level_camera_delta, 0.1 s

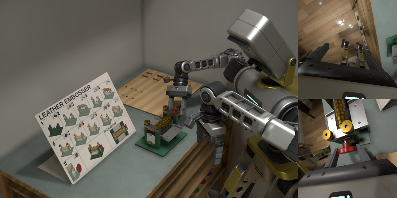R 116 959 1487, -17 78 -60, -79 26 56, 55. L 185 782 992, 0 100 0, -32 0 95, 110. Base. Camera 1045, 0 51 86, 100 1 0

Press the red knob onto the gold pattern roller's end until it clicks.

R499499499500500500490 L500500500 B500500500
